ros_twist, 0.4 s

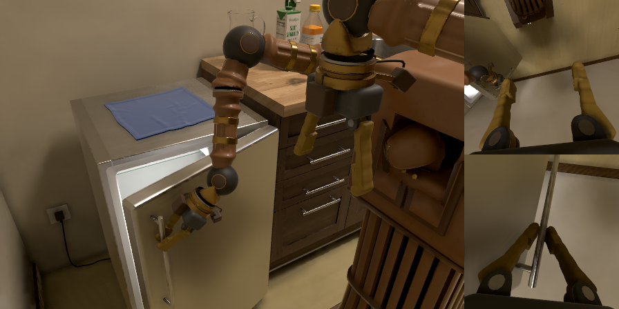R 591 -276 743, 69 -15 -70, 21 98 0, 11. L 425 43 1083, 0 0 -100, 0 100 0, 100. Camera 744 334 1343, -42 -75 -51, -87 49 0

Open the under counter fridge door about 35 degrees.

right_twist: {linear: {x: -0.102, y: 0.163, z: 0.000}, angular: {x: 0.00, y: 0.00, z: 0.40}}
right_gripper: {position: 0.000}
left_twist: {linear: {x: 0.000, y: 0.000, z: 0.000}, angular: {x: 0.00, y: 0.00, z: 0.00}}
left_gripper: {position: 0.100}
